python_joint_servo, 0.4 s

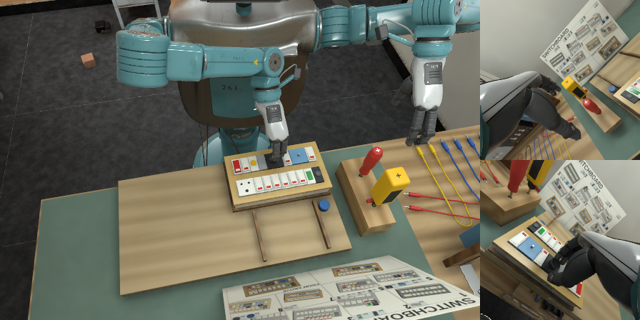R joints 136 -1 -100 124 79 -81 122, 363 58 111, 0 0 -100, 99 10 0, 31, tips 15 24 125, 21 70 126, 4 70 125. L joints 151 73 -95 123 96 -93 51, 431 310 280, 0 0 -100, -100 0 0, 90, tips 15 6 125, 21 -99 125, 4 -99 125. Torso joints 209. Camera 842 -78 854, -51 5 -86, 9 100 0
right.servo_j([2.375, -0.017, -1.749, 2.171, 1.385, -1.411, 2.123])
right.gripper.move(0.031)
right.move_thumb(0.015, 0.024, 0.125)
right.move_index(0.021, 0.070, 0.126)
right.move_middle(0.004, 0.070, 0.125)
left.servo_j([2.631, 1.270, -1.662, 2.148, 1.670, -1.620, 0.882])
left.gripper.move(0.090)
left.move_thumb(0.015, 0.006, 0.125)
left.move_index(0.021, -0.099, 0.125)
left.move_middle(0.004, -0.099, 0.125)
torso.move(0.209)

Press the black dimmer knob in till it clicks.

right.servo_j([2.345, -0.035, -1.772, 2.181, 1.346, -1.415, 2.156])
right.move_thumb(0.015, 0.023, 0.125)
left.servo_j([2.633, 1.269, -1.661, 2.144, 1.672, -1.622, 0.879])
left.move_thumb(0.015, 0.005, 0.124)
torso.move(0.208)
